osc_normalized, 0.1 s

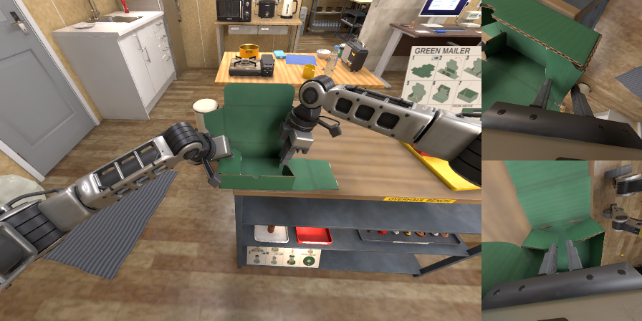R 514 -132 909, 2 18 -98, -100 2 -1, 18. L 529 49 899, 57 -31 -76, 3 93 -36, 38. Base. Head 0 46. Camera 119 0 1301, 70 -1 -71, -1 -100 0

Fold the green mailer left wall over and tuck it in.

[0.000, 0.000, 0.000, 0.000, 0.000, 0.000, 0.63, 0.007, -0.010, -0.025, 0.114, -0.047, 0.008, 0.38, 0.000, 0.000, 0.000, 0.000, 0.000]
